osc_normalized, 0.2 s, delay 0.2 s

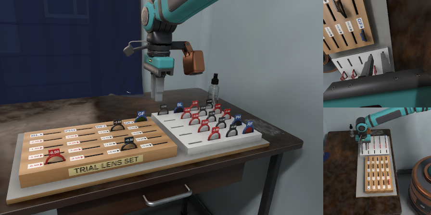R 729 34 105, -1 1 -100, 100 1 -1, 22. Camera 68 317 338, 85 -39 -35, -40 -92 4

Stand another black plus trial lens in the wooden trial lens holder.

[0.017, -0.023, -0.025, 0.000, 0.000, 0.000, 0.60]
